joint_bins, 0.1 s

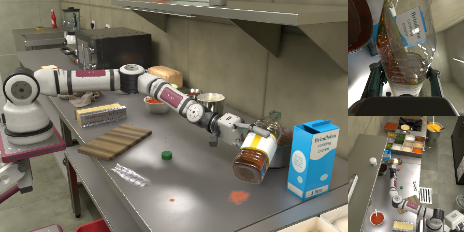R joints 8 90 -79 72 52 -7 -38, 846 -665 128, 23 -97 -8, -29 -15 95, 70. Torso joints 340. Camera 205 -1295 545, 46 82 -36, 87 -49 -1

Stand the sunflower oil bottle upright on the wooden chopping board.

131 116 141 130 122 123 132 137 128
